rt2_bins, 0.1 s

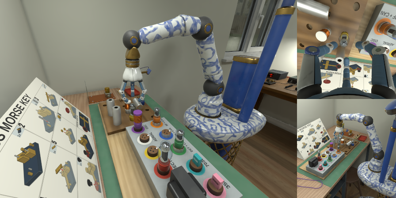R 544 -29 159, 2 0 -100, 25 97 0, 53, tips 0 -35 146, 30 17 147, -30 17 146. Base. Camera 704 531 434, -36 -83 -44, -92 39 1

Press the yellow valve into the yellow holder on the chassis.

0 129 126 125 128 130 129 159 128 128 128 128 128 128 128 128 128 128 128 128
